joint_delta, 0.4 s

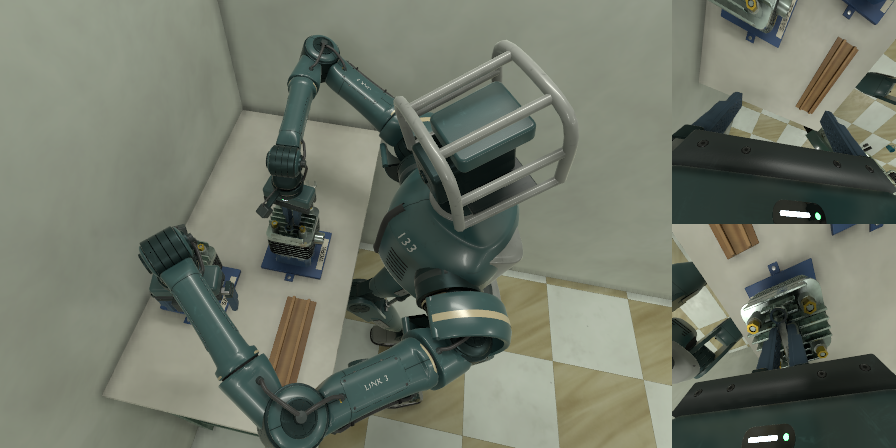R joints 114 40 -103 123 -72 83 12, 351 -124 187, 0 -1 -100, 93 -37 0, 12. L joints 106 28 -85 79 -78 104 -37, 510 132 277, 1 0 -100, -100 1 -1, 110. Torso joints 352. Base. Camera 271 432 1016, -3 -54 -84, -100 3 1

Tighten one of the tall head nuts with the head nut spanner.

R527506528494541544460488 B500500500
